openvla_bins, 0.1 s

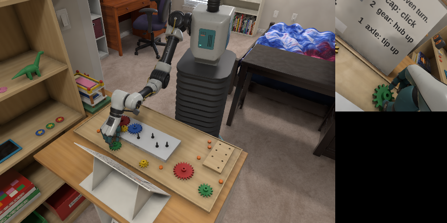R -260 150 1120, -1 76 65, -49 56 -67, 14, tips 15 27 125, 15 67 126, 7 44 74, -10 40 66, -21 39 60. Base. Camera 886, 1 -76 -65

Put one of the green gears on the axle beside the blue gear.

128 129 129 128 128 128 18 128 129 128 128 126 128 128 128 128 128 128 128 128 128 128 128 128 128
